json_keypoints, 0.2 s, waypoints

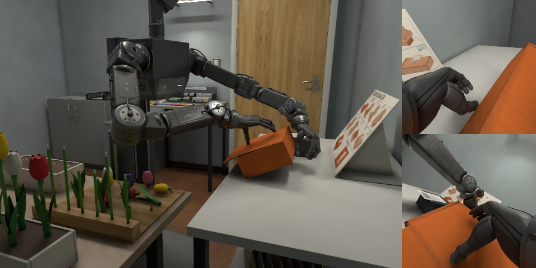R 510 -10 167, 36 45 -82, 73 42 54, 81, tips 13 -12 103, 18 89 104, 3 89 106, -10 90 102, -24 88 86. L 663 -5 116, -12 -49 -86, -94 34 -7, 24, tips 12 -21 104, 17 -58 105, 3 -58 105, -10 -58 102, -24 -61 92. Base. Camera 819 -1019 413, -47 85 -23, 88 48 0
{"right": {"points": [467.2, -64.3, 264.8, 473.2, -31.2, 139.1, 546.5, 10.6, 193.9], "thumb": [13.4, -11.5, 102.9], "index": [17.6, 88.8, 104.3], "middle": [3.5, 89.3, 105.5], "ring": [-10.4, 89.9, 102.4], "little": [-23.8, 88.1, 85.6]}, "left": {"points": [676.5, 53.6, 219.3, 641.8, 2.4, 114.0, 683.5, -12.8, 117.1], "thumb": [12.2, -21.1, 104.1], "index": [17.4, -58.0, 105.0], "middle": [3.1, -58.3, 105.2], "ring": [-10.4, -58.2, 102.1], "little": [-23.5, -60.7, 92.0]}, "base": [0.0, 0.0, 0.000]}

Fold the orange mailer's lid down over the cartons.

{"right": {"points": [468.7, -63.8, 262.1, 474.9, -30.7, 136.5, 548.1, 11.2, 191.4], "thumb": [12.0, -11.8, 102.8], "index": [17.5, 88.8, 104.6], "middle": [3.5, 89.5, 105.5], "ring": [-10.4, 89.8, 102.5], "little": [-23.8, 88.2, 85.7]}, "left": {"points": [678.0, 53.3, 217.3, 642.6, 2.5, 112.0, 685.7, -13.2, 115.1], "thumb": [12.3, -19.6, 104.2], "index": [17.4, -58.2, 105.0], "middle": [3.0, -58.4, 105.2], "little": [-23.5, -60.6, 92.0]}}
